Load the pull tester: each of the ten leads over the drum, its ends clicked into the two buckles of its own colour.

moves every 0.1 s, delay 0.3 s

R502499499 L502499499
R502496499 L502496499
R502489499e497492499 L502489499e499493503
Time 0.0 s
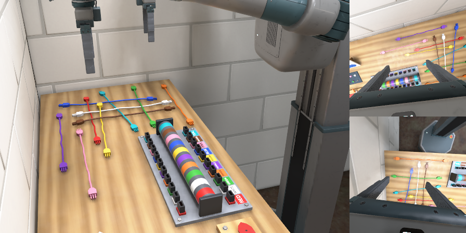C528 R471606632500600500519500402128e527494679 L435594515500600500480500598128e500523459

R501479499e497482499 L501480499e499484503
R501471499e497474499 L501471499e499475503
R502467499e498471499 L502467499e499472503
R502467499e498471499 L502467499e499472504
R502471499e496473498 L502471499e498475503
R501480499e494479498 L502480499e498481503
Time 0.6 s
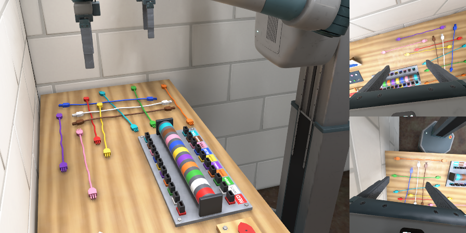C528 R471601632500600500519500402128e528490679 L434589515500600500480500598128e500518459

R501490499 L501490499
hold
L501499499
hold
hold
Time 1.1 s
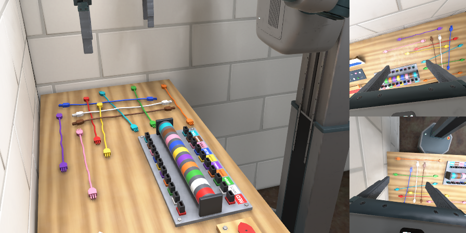C528 R472591632500600500519500402128e527480679 L435579515500600500480500598128e500508459

hold
B502504499
B507514495
B513527489
R500498495 B519540485
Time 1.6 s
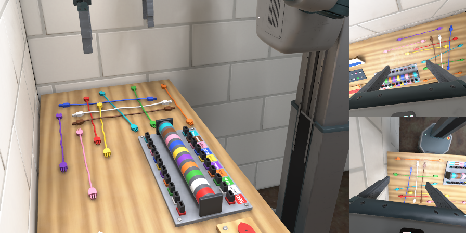C528 R471591632500600500519500402128e527479679 L435579515500600500480500598128e500508459

B524549483
B527554481
B527554480
B525550481
B521542484
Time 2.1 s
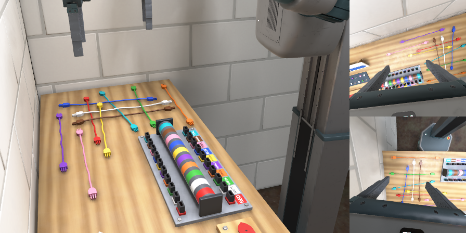C528 R471591621500600500515500401128e528479665 L429579506500600500484500599128e492508446

B515531488
B509518493
hold
hold
hold
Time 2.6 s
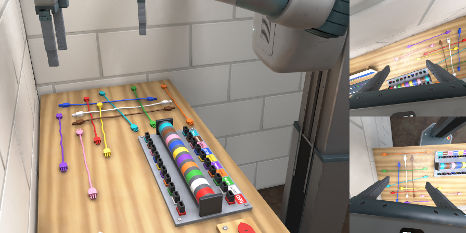C528 R467591602500600500509500400128e529480645 L419580490500600500490500600128e478507429

hold
hold
hold
hold
hold
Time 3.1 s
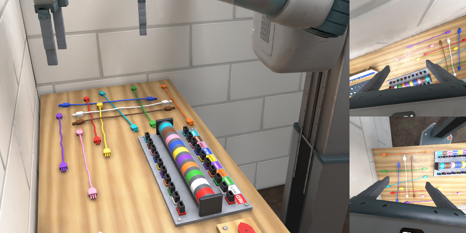C528 R468591603500600499509499400128e529480643 L419579491500600500491500600128e477508428

hold
hold
hold
hold
hold
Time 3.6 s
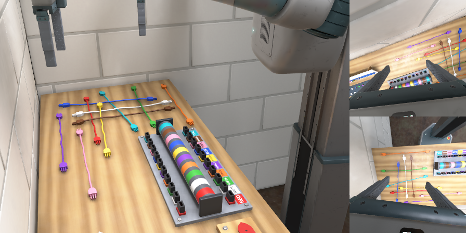C528 R468591601500600500509500400128e528480643 L418579489500600500491500600128e477508427

R501492502497506502460 L506507492505498500460
R500486506493512505460 L513515487511495499460
R499477511487520509460 L524525481519490496460
R497472512482526511460 L535529478526485494500
R494470511478530512460e558532533 L543528479529481492500
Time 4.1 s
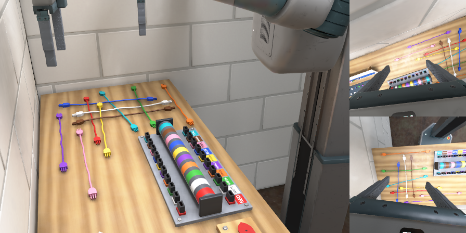C528 R467590602500600499508499400117e529480643 L419580489500600501490499600128e477508426

R490471510475531512479e555531527 L548524483531479490500
R485472509473531511500e549530522 L550516489532477488460
R481473509470531511500e545532519 L551510493532475486460
R477474509468531511500e538533516 L549501497532472484471
R473476509467531510500 L547494499532471483500
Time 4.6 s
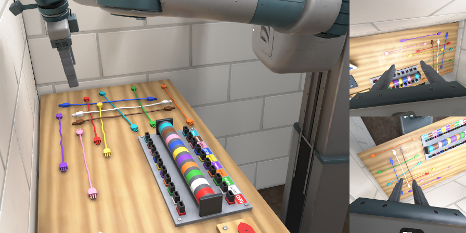C528 R465581606482596477475473407031e551490657 L431591482503594533470470591088e484520395

R470477509467530509500 L541487499532469482500
R467480510466529508500 L535483498531469480500e551529449
R463482511466528507500 L526480496530468479500
R460486513465528506500 L519479494528467479500
R457490514465527504500 L511478491526467478500
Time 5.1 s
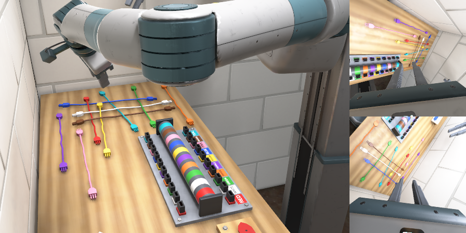C528 R455571610454575452448434445031e567502663 L450592481499571570434447553032e503536367

R455494514465526502500 L506479487525467478500
R456498513467524500500 L500483484523468478500
R457502511469522499500 L496487482521470480500
R459506510471520498500 L494490480519472481500
R456510509471520497500 L491494477518472480500
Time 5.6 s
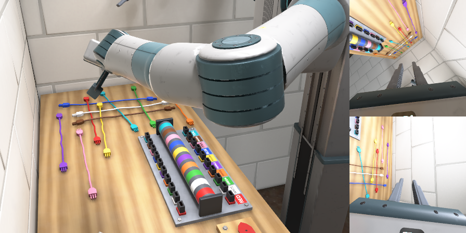C528 R439565615430546445443418504031e568517667 L457584479477543587408460496032e522541352

R455515508471519495500 L488497473517471480500
R459516505475517495500 L487502473514474482500
R467516503481514495500 L488504475511478485500e503482500
R475514501485511495500 L491506479508483488500e503495499
R479513500487510496500 L492506480507485490500e503502499
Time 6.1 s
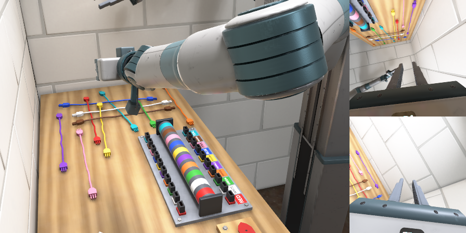C528 R421568619417527452448433553031e558531669 L454580471452529583413494451032e528528349

R480513500488509496500 L494506482506486490500e504501498
R483512499489508496500 L494506484505488491500e503503499
R485510500491506497500 L495505487504490493500
R488509499493505497500 L496505489503492495500
R490509498494504497500 L497505490503493496500
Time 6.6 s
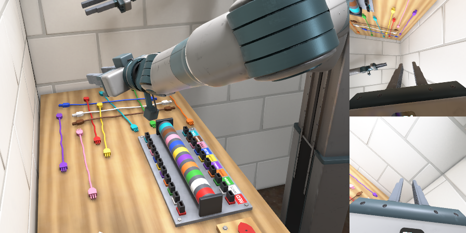C528 R408575620411523460454452575031e549541668 L450583463437529572429516431032e530524348

R491508498495504498500 L498504491503494496500e501504499
R491507498495504498500e485497497 L498504491503494495500e502504499
R492508498495504497500e485496497 L498504491502494495500e501506500
R491507499495505497500e485496497 L497504491502494496500e501503498
R491508499495505497500e485498496 L498505491502494496500e500504500
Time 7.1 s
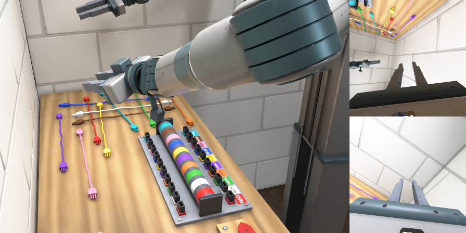C528 R403579619410523464458462582031e544543666 L448585458431531566440526424032e531525348

R491508499495504497500 L497504491503494496500e499504501
R491509499495504497500 L498505491503493495500e500506500
R486514497493506496500 L495508486504490493500e500507500
R473529492486512491500 L491519474507481487500e502514497
R460546486481518487500 L486530460509472481500e501520498
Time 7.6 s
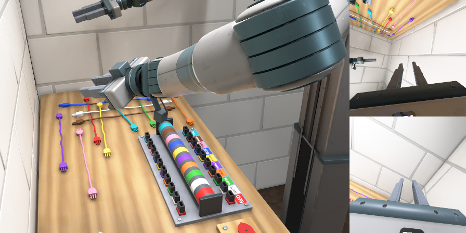C528 R399582619408524468461470587031e539542665 L446587455428533561448532421032e532527347

R453560480478523483500 L485542451510465476500e497521500
R453569476478526480500 L485549447510463475500e490514504
R459574472480527479500 L488553447509461475500
R466576470483529478500 L491553450508461475500
R475577466486531478500 L494554454506460475500
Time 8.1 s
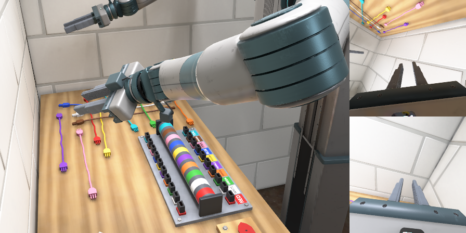C528 R387595615408531478474492596031e523543659 L442595444420542543479547414032e532532346

R483577463489533479500 L496555458505459476500
R493576459492535480500 L498554465503459476500
R503573456496536481500 L499553474502458477500e446507539
R514568452499538483500 L501550485501458477500e441507549
R525561447503539486500 L504547499500458478500
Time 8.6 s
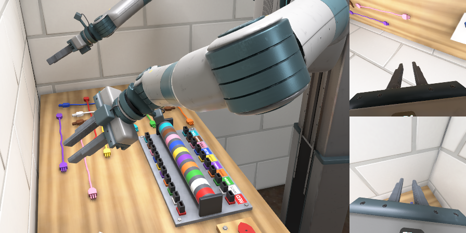C528 R373626603416555503515518597031e494547639 L438617424426567507542554427032e523536351

R537552441507540489500e458540396 L506542516500459478500
R547542436510539493500e467542391 L510537533499461478500
R555531432512536496500e477542391 L513530548500464479500
R559521433512533499500e488541397 L516524557500468480500
R557513438512527501500e497536409 L517516559500473483500
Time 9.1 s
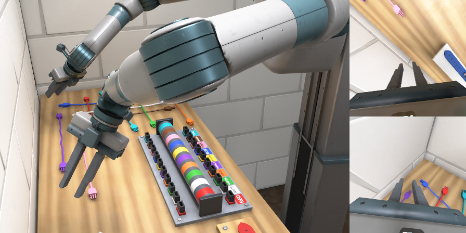C528 R377652585441571540564511576031e472559605 L438638419457586474588534467032e501540369

R551507447510522502500 L517511554500479486500
R540503460508515502500 L515506543500485490500
R530501471506511502500e504514454 L511503533500490493500
R524500477505508502500e504509463 L510502527500492494500
R520499481504506501500 L508501522501494495500
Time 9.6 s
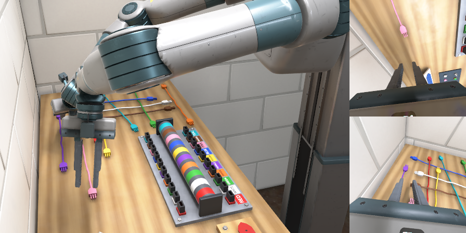C528 R398662560466563570590500543031e467573568 L442648439495593463599509509032e483549396

R513499488 L505501514
L503500507
hold
R502499500
hold
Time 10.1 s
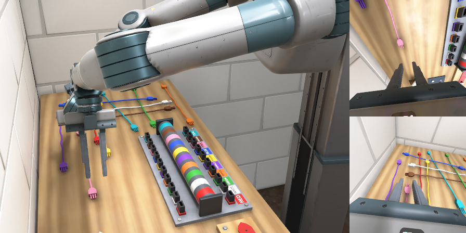C528 R407662550474557578595500532031e468577555 L446650450508593464598500521032e479552406

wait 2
R502498501
L502498501
hold
R502498501
hold
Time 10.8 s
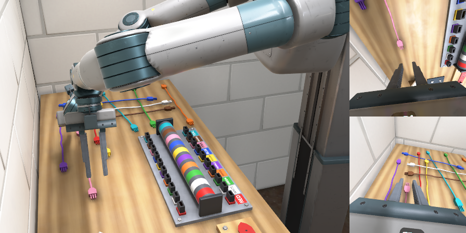C528 R408662550474557578595500532031e469577554 L446650450508593464598500521032e479553407

L501499500
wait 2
R502506502
R502515504500500501500
R503523504
R502526503
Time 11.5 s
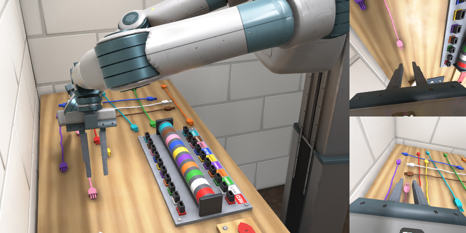C528 R408662550474557578595500532031e468577555 L446650451508593464598500521032e479553406

R502522501
R502515501
R501507500
hold
hold
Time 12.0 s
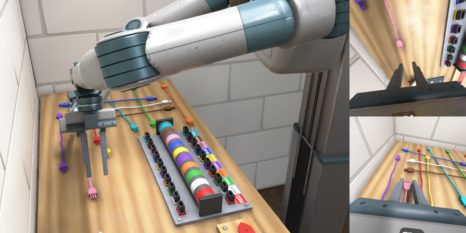C528 R408670551474557578595500531031e471583552 L446650451508593464598500521032e479553406

hold
hold
R501499501500500500468
L501498501
L501497502
R501499501499500500500 L500498502499500500500
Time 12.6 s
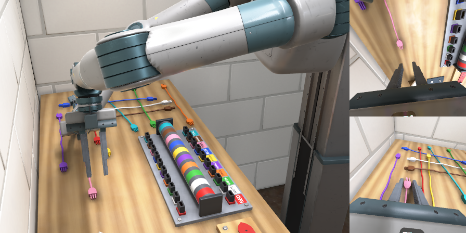C528 R408672551474557578595500532031e472584551 L446650450508593464598500521032e479553406

R501497501494500498500 L500500502498500500500
R502494500486500496500 L499502502496499500500
R502491499475500492500 L495505506494497499500
R503489497465501489500 L490506510492496499500
R502488494459501487500e495469577 L486507514489495498500
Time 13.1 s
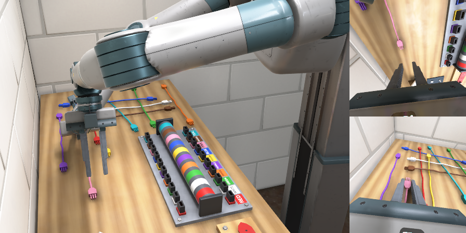C528 R408672551474558577595500532023e472584552 L446649451508593464598500521032e479552407

R503489491456501486500 L485508516486494497500
R503490488456500487500 L487510516483494496500
R504491487459500488500 L490514515482494495500
R503492488468500491500 L494519513484496496500
R503494490477500494500 L497523509488497497500
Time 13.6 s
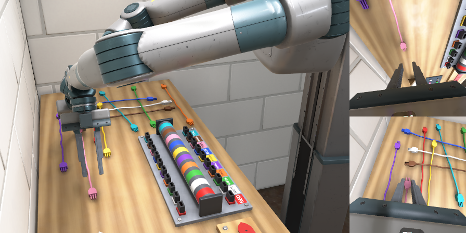C528 R409669549486588545595499531023e468573578 L441652454513588454596500526032e476556421

R502496493487500497500 L499521504493499499500
L500515500
hold
hold
hold
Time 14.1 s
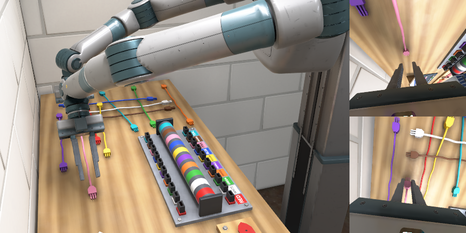C528 R410667545498600505595500531023e472572595 L438660460522576439594499533032e476568447

hold
L502508502
L502517504502501501500
L502524504
L501524502
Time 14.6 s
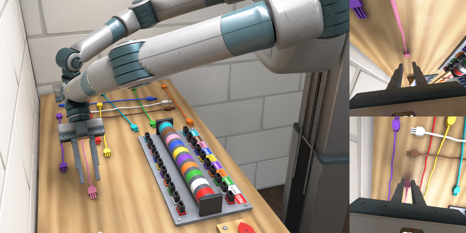C528 R410667545498600504595500531023e472572596 L438662460521575438595500532032e477570448

L501519500
L502513500
L501506499
hold
hold
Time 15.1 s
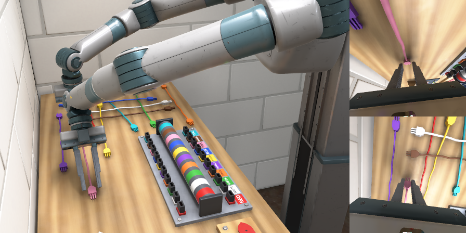C528 R410667545498600504595500531023e472572596 L438670461521576439595500532032e479576452

hold
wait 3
L502498498e500498505
hold
L502498498
hold
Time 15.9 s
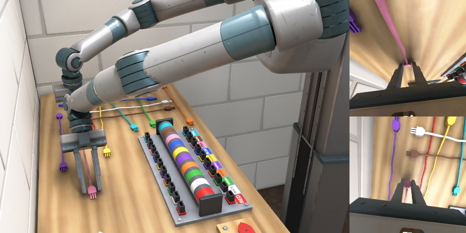C528 R410667545498600504595500531023e472572596 L438672461520577439595500532032e480577453

hold
R502498499 L502499499500500500468
R502497499
R501496499
R502495499 L502497499
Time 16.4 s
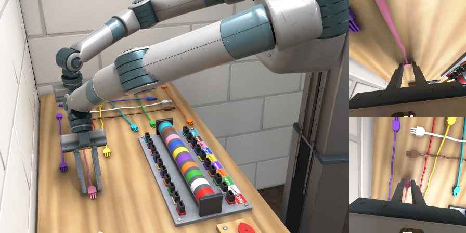C528 R410667545498600504595500531023e472572596 L438672461520577439595500532032e479576453

R505492497499501499500 L502490498502501501500
R510488494498503499500 L502481497504503501500
R520482487495507498500 L502473493509507502500
R530477479493511498500e505494517 L503469491514510503500
R541474472490515498500e509495524 L504467488519514503500
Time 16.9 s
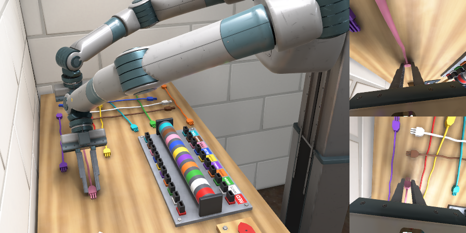C528 R410666545499600504595500531023e472572597 L438671461520577439595500531023e479575452

R553471465487519498500e513498530 L505465485525518503500
R562471459484522498500e518504533 L506464484530521502500
R565473458484523498500e520507532 L505467485531523501500
R561476461484522498500e519508527 L505471488530522499500
R550481468487518499500 L504478492524518498500
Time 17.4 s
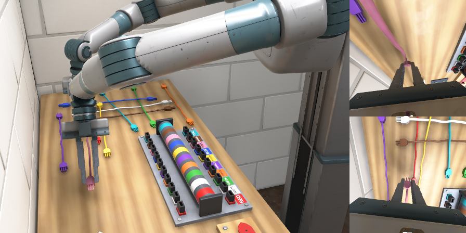C528 R422658537500600494599501515023e475569605 L438660458508588452599500516023e475560427

R537487476490513499500 L503484494519513498500
R524492485494508500500 L502490497512509499500
R514496491496505500500 L501494498507505499500
L501497499
R504498498
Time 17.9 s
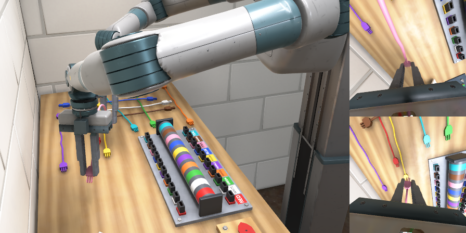C528 R444649523496597475599501487023e482572617 L440650453499599487599499488023e484551395

hold
hold
R501499500
hold
hold
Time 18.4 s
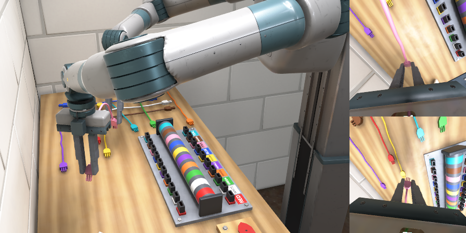C528 R447648521495596472599500483023e484573618 L440648452500600493599499484023e486551391

hold
L501500501
hold
hold
L501499500
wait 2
B499500498
B496502490
B490504476
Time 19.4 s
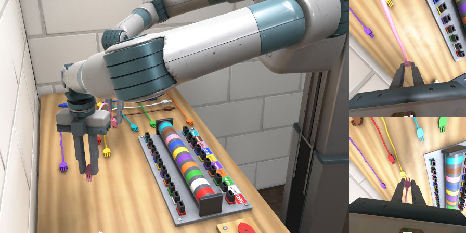C528 R447648521495596472599500483023e484573618 L440649453500600493599499484023e486551391

B483507460
B477510447
B473512437
B470513431
B469514427
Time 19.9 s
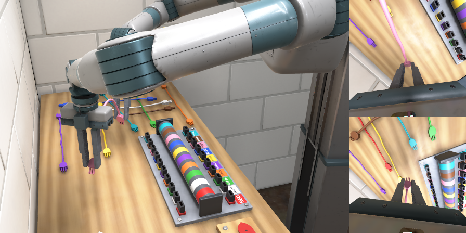C528 R454648531493596473597500475023e495573623 L441649464499600494597499476023e483551397

B469514427
B471513431
B474511439
B479509449
B484507462
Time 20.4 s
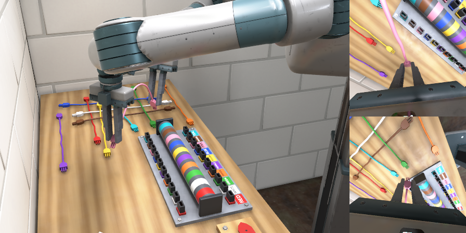C528 R482648559486596475587500451023e544573637 L452649497497600494588499452023e475551421

L500500499501500500500 B490504477
hold
hold
hold
hold
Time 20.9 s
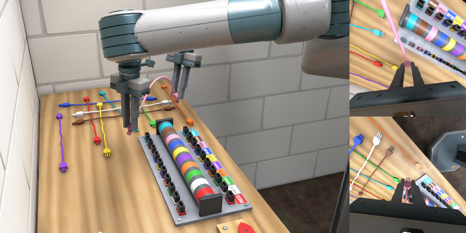C528 R500648571482596477579500439023e577573639 L462648514496600494580500440023e473551438

hold
R508495488498504502500 L502495497504504497500
R514493476496508504500 L502492496509509493500
R524490455493516507500 L503488493515516486500
R532488438491522510500 L506486490520522480500
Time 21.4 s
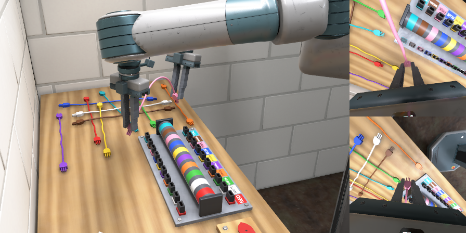C528 R500648570483596477579500439023e577573639 L462649514496600495580500440023e473551438

R537489426490526512500 L511487489522526475500
R538493420490527514500 L517490489522528472500
R536501417490529514500 L526499491520530469500
R530507419491530514500 L533507493517530470500
R513512434493525512500 L538514499513524475500
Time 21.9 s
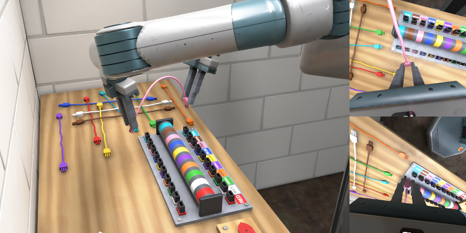C528 R511645550466591475561501421023e582581638 L464645510521597515562499421023e475554424

R495516453496518509500 L538519505508517483500
R488522474498510505500 L529524506504509491500e505523519
R490528488 L518528505e504519516
R496524497 L509525502e503514512
R500518500 L504517501
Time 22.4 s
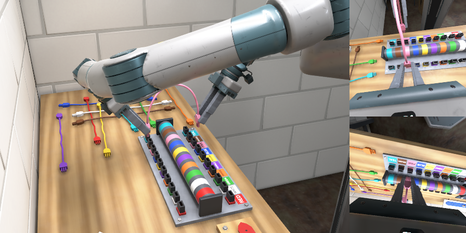C528 R518649523445581482532500405023e581610616 L476649509558579519532500405023e478568425

L502509500
hold
hold
hold
hold
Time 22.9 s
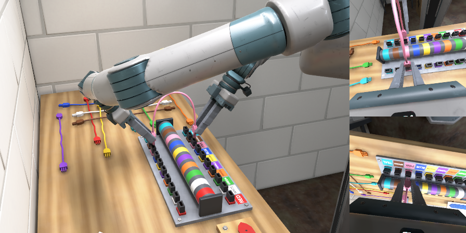C528 R516657522444581483529500404023e584615611 L479657510560578519530500404023e479573429

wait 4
L501498501
hold
hold
hold
R500501500 L501500501
R499503500 L501502501
R500506500 L501505501
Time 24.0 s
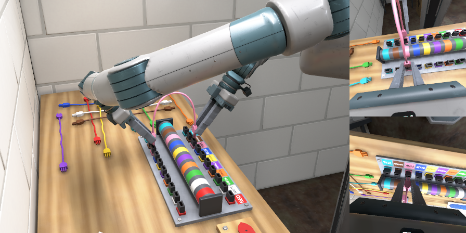C528 R516657522444581483529500404023e584615611 L479657511560578519530500404023e479573429

R500507500 L501507501
R501508500 L501508500
R501508500 L501508500
R502506500
hold
